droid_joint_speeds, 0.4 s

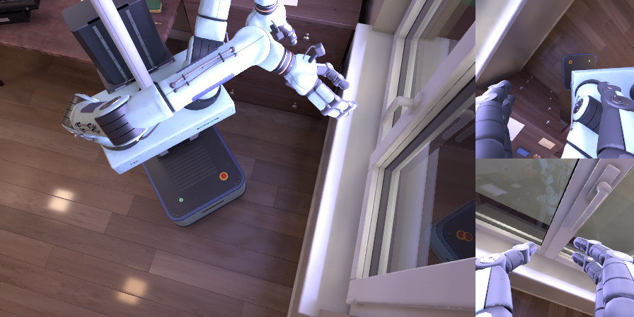R joints -35 54 57 75 -111 65 112, 503 431 1374, 60 62 -50, 80 -52 31, 68, tips 0 -46 177, 15 44 178, -15 44 178. L joints -31 -35 -12 119 -71 126 63, 225 360 1301, 0 0 -100, 0 -100 0, 152, tips 0 92 177, 15 -91 178, -15 -91 178. Torso joints 574. Camera 819 -9 2235, -33 12 -93, 49 87 -6

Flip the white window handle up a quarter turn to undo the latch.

[0.15, 0.25, 0.40, -0.15, -0.43, 0.20, 0.24, 0.55, 0.000, 0.000, 0.000, 0.000, 0.000, 0.000, 0.000, 0.000, 0.000, 0.00, 0.00, 0.00, 0.00, 0.00, 0.00, 0.00, 0.00, 0.000, 0.000, 0.000, 0.000, 0.000, 0.000, 0.000, 0.000, 0.000, 0.001]
